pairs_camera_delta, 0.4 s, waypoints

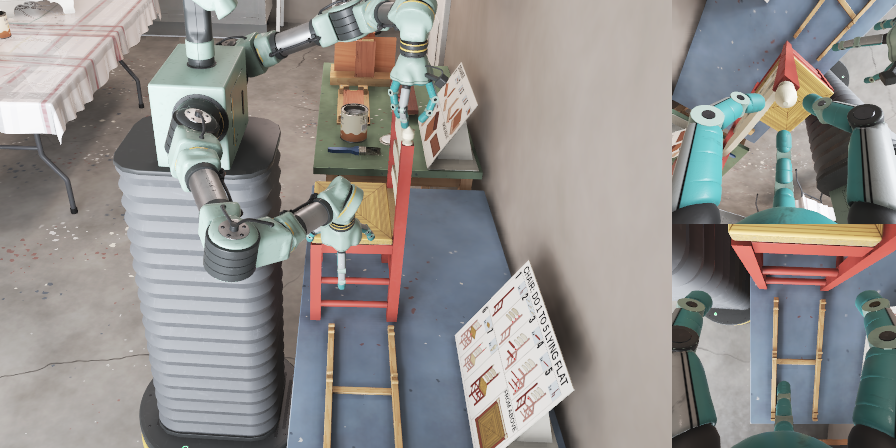R 12 66 1557, 0 49 87, 88 42 -24, 142, tips 0 -82 146, 71 41 146, -70 41 147. L 166 -244 1525, 0 83 56, -37 52 -77, 44, tips 0 30 146, 26 -15 147, -26 -15 146. Base. Camera 1244, 2 -83 -56

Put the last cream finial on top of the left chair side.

R: position x=+0 y=-1 z=+1 rotation rx=-0.1 ry=+0.0 rz=+0.0 thumb thumb_x=+0 thumb_y=+0 thumb_z=+0 index index_x=+0 index_y=+0 index_z=+0 middle middle_x=+0 middle_y=+0 middle_z=+0 | L: position x=-17 y=-97 z=+130 rotation rx=-0.2 ry=-0.2 rz=+0.2 grip=+1 thumb thumb_x=+0 thumb_y=+0 thumb_z=+0 index index_x=+0 index_y=+0 index_z=+0 middle middle_x=+0 middle_y=+0 middle_z=+0 | base forward=+0 left=+0 turn_left=+0.0
